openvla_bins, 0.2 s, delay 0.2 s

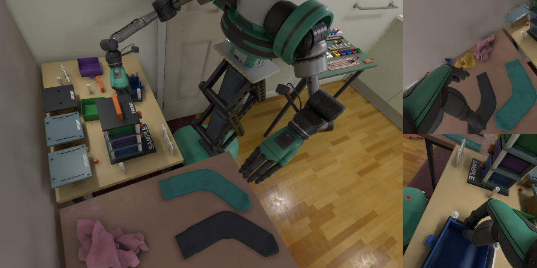R -345 -203 1007, 3 40 91, 19 90 -40, 0, tips 16 37 125, 24 51 126, 7 52 126, -10 43 56, -22 41 51. L 160 79 593, -18 58 80, 78 -41 47, 96, tips 15 12 123, 21 -106 124, 4 -106 126, -13 -107 122, -28 -104 102. Base. Camera 1599, 18 -57 -80

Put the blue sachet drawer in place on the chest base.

128 128 128 128 128 128 9 128 126 128 129 131 128 128 129 128 128 128 128 128 128 128 128 128 128 128 128 128 255 128 128 128 128 128 128 128 128 128 128 128 128 128 128 128 128 128 128
